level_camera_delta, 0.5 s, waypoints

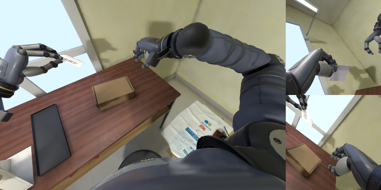R -8 256 357, -25 93 28, -61 -38 69, 24, tips 15 27 124, 21 66 125, 4 67 126, -13 67 122, -28 69 109. L -293 204 300, 51 40 76, -23 91 -34, 0, tips 16 -42 123, 21 -53 125, 4 -55 124, -12 -53 121, -28 -51 109. Base. Head -16 54. Camera 1406, 0 81 59, 100 0 0

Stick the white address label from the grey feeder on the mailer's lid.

R499500500500500500501t500500500i500500500m500500500r500500500l500500500 L499500499t501494498i499507497m500502499r500500500l500500500 B499500483
